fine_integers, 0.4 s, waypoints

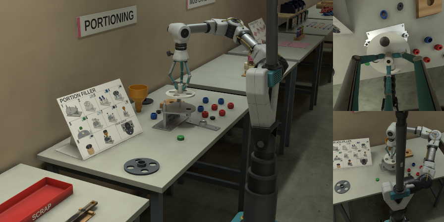R 501 -73 211, 0 0 -100, -64 -77 0, 23, tips 0 -18 199, 16 8 199, -15 10 199. Base. Camera -580 1940 900, 47 -81 -34, -87 -50 0
50060,-7307,21100,29519,-10710,18,2252,0,-1767,19877,1588,836,19939,-1451,955,19883,0,0,0

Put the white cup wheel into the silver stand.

50136,-7359,20082,29411,-10818,74,2175,0,887,18871,-1877,-1279,18142,1874,-1057,18122,-1,2,0
